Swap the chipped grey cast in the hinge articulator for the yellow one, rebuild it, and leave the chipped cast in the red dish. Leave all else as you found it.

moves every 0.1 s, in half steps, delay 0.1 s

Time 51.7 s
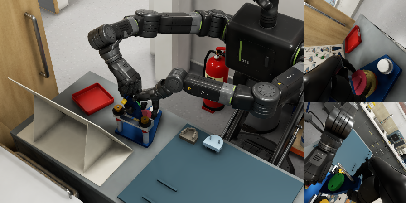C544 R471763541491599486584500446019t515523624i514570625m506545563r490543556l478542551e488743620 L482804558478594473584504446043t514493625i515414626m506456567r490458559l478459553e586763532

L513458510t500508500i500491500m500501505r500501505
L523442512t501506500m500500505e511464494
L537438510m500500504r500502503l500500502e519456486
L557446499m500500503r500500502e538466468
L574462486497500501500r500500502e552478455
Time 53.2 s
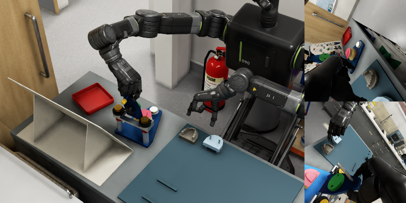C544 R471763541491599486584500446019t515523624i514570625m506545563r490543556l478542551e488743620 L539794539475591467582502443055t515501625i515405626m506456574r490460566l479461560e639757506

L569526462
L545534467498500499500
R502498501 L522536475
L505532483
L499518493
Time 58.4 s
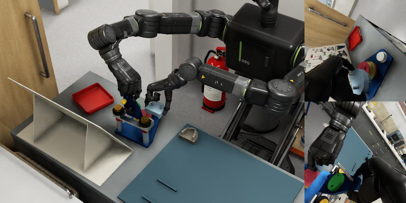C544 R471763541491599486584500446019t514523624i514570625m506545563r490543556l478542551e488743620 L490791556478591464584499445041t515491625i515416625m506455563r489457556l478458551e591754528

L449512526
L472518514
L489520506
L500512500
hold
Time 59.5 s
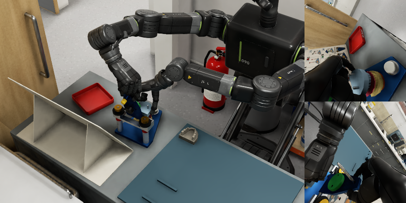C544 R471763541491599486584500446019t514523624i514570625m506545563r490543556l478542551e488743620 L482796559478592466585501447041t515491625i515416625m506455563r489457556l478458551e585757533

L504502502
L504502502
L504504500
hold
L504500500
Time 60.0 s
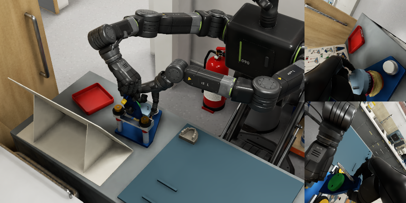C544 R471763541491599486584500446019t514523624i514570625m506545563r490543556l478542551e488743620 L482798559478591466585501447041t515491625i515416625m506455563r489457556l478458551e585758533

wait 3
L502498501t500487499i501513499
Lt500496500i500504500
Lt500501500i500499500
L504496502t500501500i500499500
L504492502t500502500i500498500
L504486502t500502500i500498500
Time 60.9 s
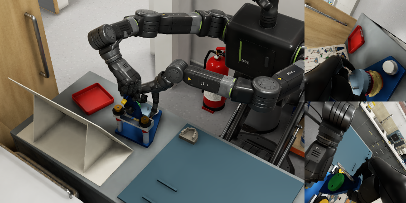C544 R471763541491599486584500446019t514523624i514570625m506545563r490543556l478542551e488743619 L482797559478591466585501447044t515494624i515414625m506455563r489457556l478458551e585758533

L508472506t500505500i500494500m500500502r500501501l500501501
L514458513t500507500i500492500m500501506r501503503
L529444513r500502506l501502505
L545440507m500500506r500501504l501501503e527454483
L569450491m500500506r500500503l501501506e548452464
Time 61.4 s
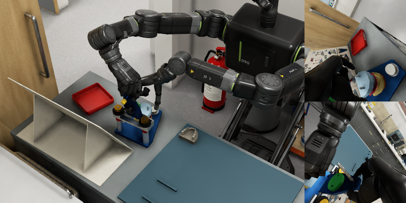C544 R471763541491599486584500446019t514523624i514570625m506545563r490543556l478542551e488743620 L487787561478591466585501447055t515501625i515405625m506456569r490460561l478460554e588751532

L588464478r500499504
L602480462498500499500m500500503l501501504
L607490455r500499503l500500502
L608494453r500500502l500500501e593498442
L602494455e591502451
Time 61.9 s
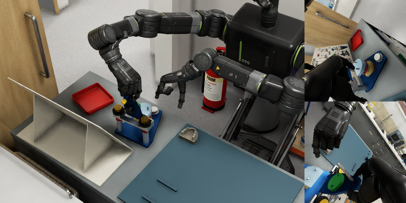C544 R471763541491599486584500446020t514523624i514570625m506545563r490543556l478542551e488743619 L511782552477591465585501447055t515501625i515405625m506456574r490459565l478461559e609747517

R509496510 L592494459e585502461
R514494517503500499500 L575496467498502499500
R519492530505500498500 L558498477
R525494537506500496500 L542498483
R529498543507500494500 L525498489
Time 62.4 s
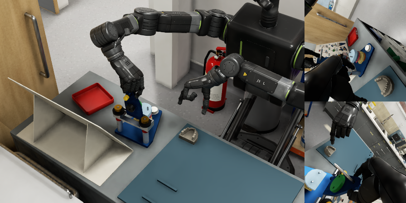C544 R475762546492599488584501446020t514523624i514570625m506545563r490543556l478542551e485743625 L528782544477590464584500446055t515501625i515405625m506456574r490459566l478461559e626748510

R533502545507500494500
R533506545509500495500
R531512544509500495500
R530518541509500495500e488512543
R528522541509500495500e489512541
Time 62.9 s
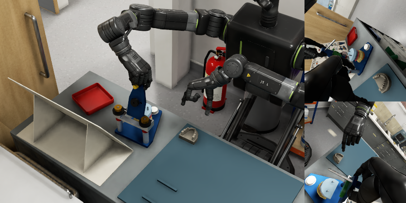C544 R482765557496600495584501446019t514523624i514570625m506545563r490543556l478542551e481746637 L529782544477591464584500446055t515501625i515405625m506456574r490459566l478461559e627748509

R527526538507500494500e488514536
R526532535507500494500e488518532
R525536533509500495500e491520531
R522538529509500495500e492520527
R519540526509500495500e494520524
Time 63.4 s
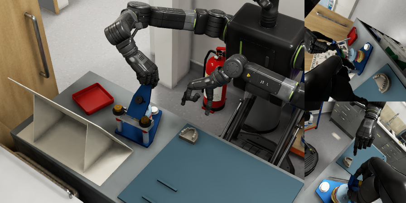C544 R488773566500600502584501446019t515524624i514569625m506545563r490543556l478542551e478751646 L529782544477591464584500446055t515501625i515405625m506456574r490459566l478461559e627748509

R517540521507500494500e495518522
R513532515504500495500
R509524510503500497500
R505512504
hold
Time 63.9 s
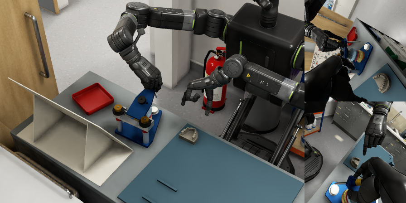C544 R490781570503600506584500446018t515524624i515569625m506545563r490543556l478542551e477754650 L529782544477591464584500446055t515501625i515405625m506456574r490459566l478461559e627748509

hold
R503496499
hold
R503498499
R502502501
R503506503
R503508503
R503510503
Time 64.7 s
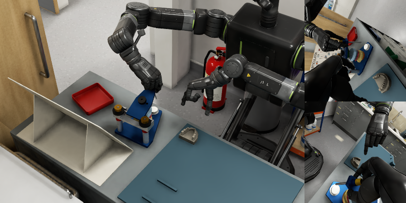C544 R491782571503600505584500446018t515524624i515569625m506545563r490543556l478542551e477755651 L529782544477591464584500446055t515501625i515405625m506456574r490459566l478461559e627748509

R503510503
R503510503
R504510502
R504508502
R504510502
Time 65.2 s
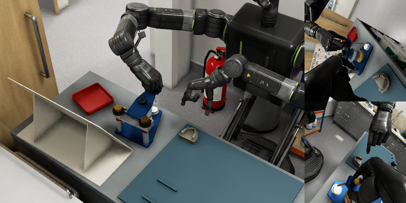C544 R491785572503600506584500446018t515524624i515569625m506545563r490543556l478542551e477756652 L529782544477591464584500446055t515501625i515405625m506456574r490459566l478461559e627748509

R504510502
R502510501
R502508501
R502510501
R502510501
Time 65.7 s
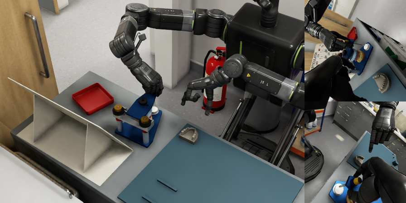C544 R491788572503600506584500446018t515524624i515569625m506545563r490543556l478542551e477758653 L529782544477591464584500446055t515501625i515405625m506456574r490459566l478461559e627748509

R502510501
R503508499
R503508499
hold
R503500499
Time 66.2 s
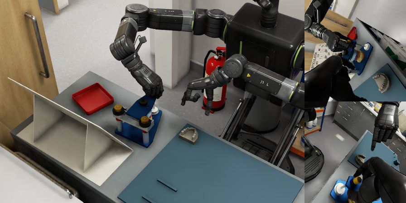C544 R491791572504600506584500446018t515524624i515569625m506545563r490543556l478542551e476759654 L529782544477591464584500446055t515501625i515405625m506456574r490459566l478461559e627748509

hold
hold
R502496501
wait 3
R503500499t500513497i502487497 L519496491
R501502498503500499500t500502500i500498500 L536494478
Rt500499500i500501500 L554494467
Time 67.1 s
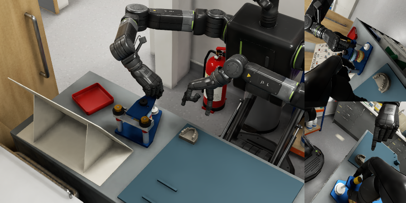C544 R491792572504600505584500446018t515524624i515569625m506545563r490543556l478542551e476759654 L531781543477591464584500446055t515501625i515405625m506456574r490459566l478461559e631749509

R503498499500500500500t500499500i500501500 L563496460
R503494499t500498500i500502500 L575494452
R502486501t500498500i500502500 L584492447e595516491
R503472499t499492500i500508500m500499503r500499502l500499502 L592492444e603512499
R503456499t499487500i500513500m500500506r500499504l500499503 L595494443
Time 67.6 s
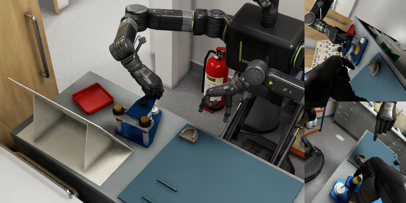C544 R491790572504600506584500446023t515521624i514573625m506545563r490543556l478542551e476758653 L548780531477591464584500446055t515501625i515405625m506456574r490459566l478461559e652752506

R503440497t500483500i501517500m500500506l501498506 L589494445
R504432495t500484500i500516500m500500506r500499507l500499504 L582496448
R512438488497500503500m500499505r500499505l500500503 L570494454
R526454481493500506500m500499504r500499505l500500502 L560494463
R546472470487500510500i500501500m500499503r500500502 L544496474
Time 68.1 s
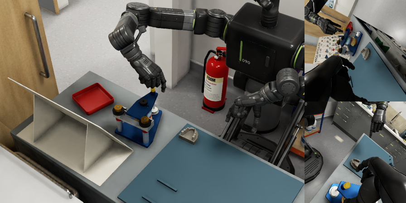C544 R493776570503600504584500446054t515500624i515594625m506544572r490541564l478540557e477753649 L569779518477591464584500446055t515501625i515405625m506456574r490459566l478461559e673758510

R563490460484502512500e502486490 L532496481
R581504450478502515500r500500501l500500501e502486490 L517498490
R588512444476502516500 L508496497
R593520442474502515500
R593530442476502516500
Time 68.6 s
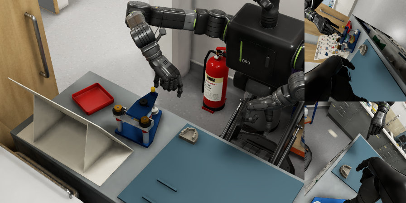C544 R510776557491599488583501445055t515499624i515595625m506543574r490540566l478540559e478750645 L575779515477591464584500446055t515501625i515405625m506456574r490459566l478461559e677759511

R583548449479502513500l501499501e504502465
R569566456483502508500e504508465
R548582471489500504500e501520472
R533590479e499530478 Le502494501
R517582486e496534483
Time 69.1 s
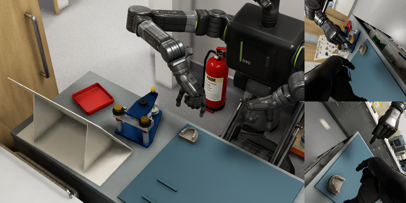C544 R527791546482595476583501444055t515499624i515595625m506543574r490540566l479539560e479753637 L575779514477591464584500446055t515501625i515405625m506456574r490459566l478461559e677759511

R506570487e497532486
R498554490e500522491
R494536493e500516496
R498518499
R499508502
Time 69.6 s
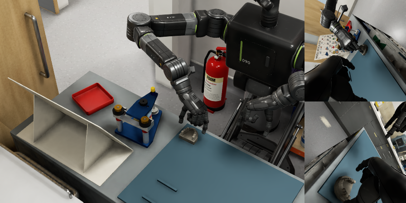C544 R527806543483595475583500444055t515499624i515595625m506543574r490540566l479539560e479759635 L575779515477591464584500446055t515501625i515405625m506456574r490459566l478461559e677758511

hold
hold
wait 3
R498498504 L498500504
hold
hold
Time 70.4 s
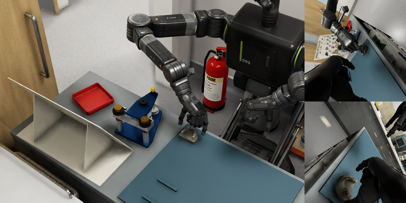C544 R527806543483595475583500444055t515499624i515595625m506543574r490540566l479539560e479759635 L574779515477591464584500446055t515501625i515405625m506456574r490459566l478461559e677758511

hold
R498510499
R495522496
R494530493
R492532492
R493528495
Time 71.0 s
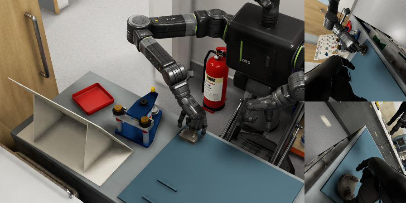C544 R526811541483595475583500444055t515499624i515595625m506543574r490540566l479539560e479762634 L574779515477591464584500446055t515501625i515405625m506456574r490459566l478461559e677758511

R495522496
L500496504
hold
R501498503
hold
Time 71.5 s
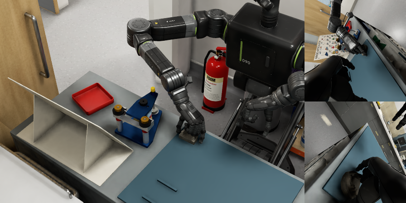C544 R525815540483595475583500444055t515499624i515595625m506543574r490540566l479539560e479763633 L574779515477591464584500446055t515501625i515405625m506456574r490459566l478461559e677758511

hold
Rt500507500i500494500
hold
Rt500506500i500494500
Rt500506500i500494500
Rt500506500i500494500
Rt500501500i500494500
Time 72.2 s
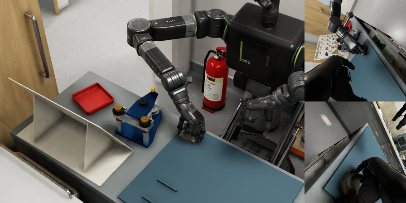C544 R525815540483595475583500444043t515506624i515586625m506543574r490540566l479539560e479764633 L574779515477591464584500446055t515501625i515405625m506456574r490459566l478461559e677758511

Rt500503500i500497500
Rt501510500i501490500m500500498r500500498l500500499
Rt501517499i502484499m500500497r500500497l501500497
Rt501519499i502482499m500500497
R501492503t501519498i502481498m500500497r500500497l501500497
R501480503m500500497r500500497l500500497
R499462502m500500497r500500497
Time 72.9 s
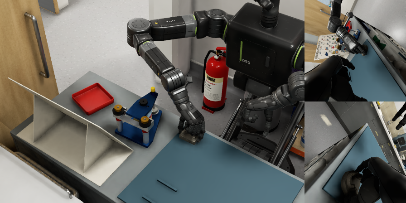C544 R525814540483595475583500444040t515509624i515584625m506543570r490540563l479539556e479763633 L574779515477591464584500446055t515501625i515405625m506456574r490459566l478461559e677758511

R499446502i501481498m500500497r500500497l500500498e501472503
R498428504m500500497r500500497l500501498
R498412505500502500500
R492400508500504500500m500500497r500501498l500501498
R484392511500504500500e506452511
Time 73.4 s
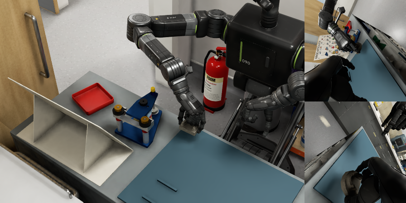C544 R525798541483595475582500443040t515509624i515584625m506543566r490540558l479540553e479755634 L574779515477591464584500446055t515501625i515405625m506456574r490459566l478461559e677758511

R476392516500506500500
R466402522500510500500m500501498r499501499l500501499
R454424530500514500500
R443450536500516500500
R429474543500520500500m500501500r500501499l500501500
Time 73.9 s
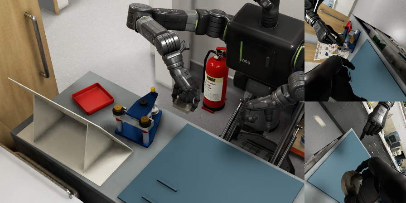C544 R516775546480595476577500436040t515509624i515584625m506544563r490542557l478541551e479748642 L574779515477591464584500446055t515501625i515405625m506456574r490459566l478461559e677758511

R416488548500524500500e493504567
R409496554500526500500e494510574
R405498559500528500500e497512573
R402500560502528501500e499516567
R401496557500528500500e501516562
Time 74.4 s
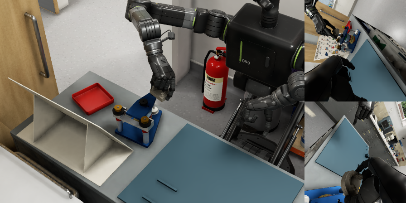C544 R494773559476595481562499421041t515509624i515584625m506545563r490542556l478542551e478750659 L574779515477591464584500446055t515501625i515405625m506456574r490459566l478461559e677758511

R401498557500528500500e504514556
R401498557502528501500
R403496558501528503500
R403498558501528503500
R403498556500528500500
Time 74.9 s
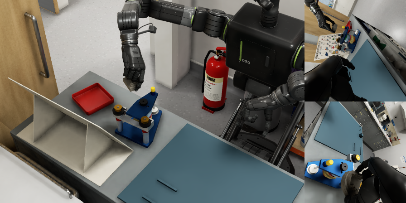C544 R468773573472595487541500409041t515509624i515584625m506545563r490542556l478542551e479754672 L574779515477591464584500446055t515501625i515405625m506456574r490459566l478461559e677758511

R403498556500528500500
R405496557500528500500
R408496556499528502500e506502520
R417506551501526503500t500518498r500501499e505502518
R429522543501522503500e503508514
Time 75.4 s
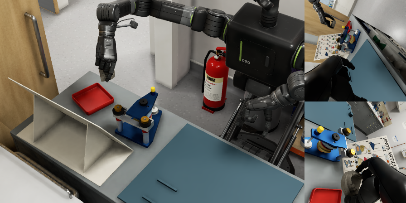C544 R443774587470595494517499402041t515509624i515584625m506545563r490542556l478542551e480756678 L574779515477591464584500446055t515501625i515405625m506456574r490459566l478461559e677758511

R442546533500516500500e504516517
R453572527500514500500
R470588519500510500500
R484590512
R492582508499502502500
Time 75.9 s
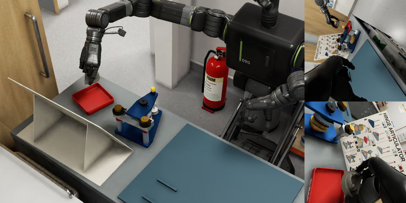C544 R430790595470595498505500400041t515509624i515584625m506545563r490543556l478542551e481762682 L574779515477591464584500446055t515501625i515405625m506456574r490459566l478461559e677758511

R498570504
R502552501500502500500
R502536501
R502520501
hold
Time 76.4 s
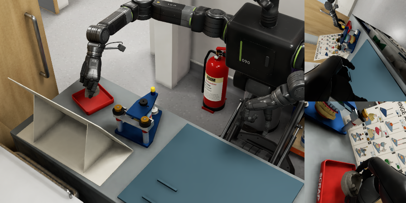C544 R429805595470595499504500400041t515509624i515584625m506545563r490543556l478542551e482765684 L574779515477591464584500446055t515501625i515405625m506456574r490459566l478461559e677758511

R504498500499500502500
hold
hold
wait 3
R504494500
hold
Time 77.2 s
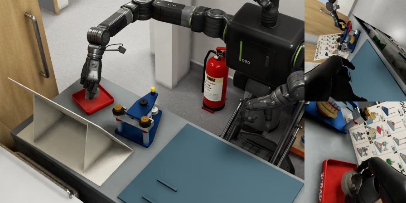C544 R429806595470595499504500400041t515509624i515584625m506545563r490543556l478542551e482765684 L574779515477591464584500446055t515501625i515405625m506456574r490459566l478461559e677758511

hold
hold
R503510499
R501524498
R500536500
R498536499
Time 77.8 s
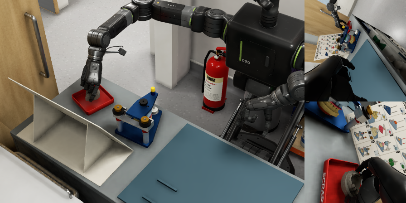C544 R429810595470595499504500400041t515509624i515584625m506545563r490543556l478542551e482766684 L574779515477591464584500446055t515501625i515405625m506456574r490459566l478461559e677758511

R500530500
R503520499
R503508499
hold
hold
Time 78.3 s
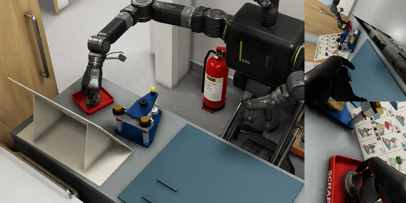C544 R429816594470595499504500400041t515509624i515584625m506545563r490543556l478542551e482767684 L574779515477591464584500446055t515501625i515405625m506456574r490459566l478461559e677758511

hold
Rt500509500i501490500
R502496501501500498500t501500500i500499500
Rt500499500i500501500
R502496501500500500500t500499500i500502500
R502492501499500502500t500498500i500502500
R504486502t500498500i500503500
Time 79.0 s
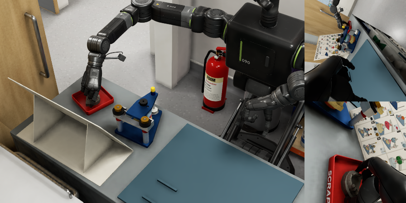C544 R429816594470595499504500400044t515506624i515587625m506545563r490543556l478542551e482767684 L574779515477591464584500446055t515501625i515405625m506456574r490459566l478461559e677758511

R508474501t500493500i500507500m500499504r500498504l501498502
R513462501t500494500i500506500m500500506l500499503
R517448501t500496500m500500506r500498507l501498505
R522438501m500500506l500499503e501484507
R526428500m500499505
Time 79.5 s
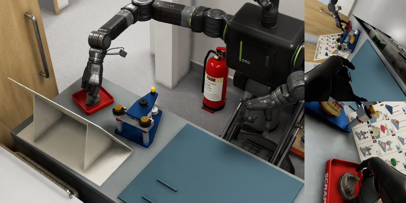C544 R431807595470595499504500400054t515500624i515593625m506545569r490541561l478540555e482765685 L574779515477591464584500446055t515501625i515405625m506456574r490459566l478461559e677758511

R526426500m500499504r500500502l500500502
R523432501r500500502
R519440502r500500502
R517454501r500500502l500500502
R513464499
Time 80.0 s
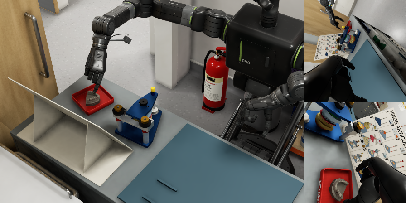C544 R436791595470595499503500400053t515500624i515593625m506544574r490541565l478540558e483762686 L574779515477591464584500446055t515501625i515405625m506456574r490459566l478461559e677758511

R509480500
R504490500
Rl501499501
hold
hold
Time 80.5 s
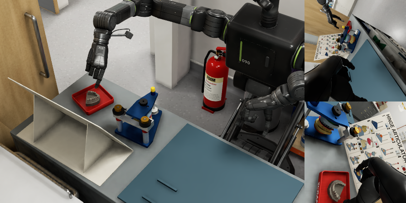C544 R437788595470595499504500400053t515500624i515593625m506544574r490541566l479539560e482762685 L574779515477591464584500446055t515501625i515405625m506456574r490459566l478461559e677758511

hold
hold
hold
hold
hold
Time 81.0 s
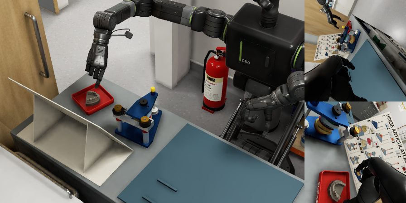C544 R437788595470595499504500400053t515500624i515593625m506544574r490541566l479539560e482762685 L574779515477591464584500446055t515501625i515405625m506456574r490459566l478461559e677758511

done
